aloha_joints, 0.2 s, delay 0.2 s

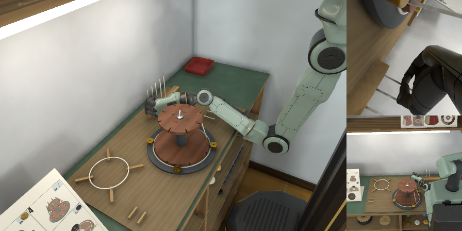R joints -5 5 113 35 -43 -114, 710 115 90, 97 -17 -18, 17 99 0, 0, tips 22 46 128, 25 63 131, 8 52 81, -14 49 73. Torso joints 559. Base. Camera 105 840 779, 42 -65 -63, -86 -51 -5
[-0.082, 0.087, 1.980, 0.602, -0.748, -1.994, 0.00, 0.022, 0.046, 0.128, 0.025, 0.063, 0.131, 0.008, 0.052, 0.081, -0.014, 0.049, 0.073, 0.559, 0.000, 0.000, 0.000]

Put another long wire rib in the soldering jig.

[-0.099, 0.123, 2.075, 0.490, -0.852, -1.861, 0.00, 0.023, 0.051, 0.126, 0.027, 0.057, 0.127, 0.008, 0.053, 0.077, -0.014, 0.050, 0.069, 0.559, 0.000, 0.000, 0.000]
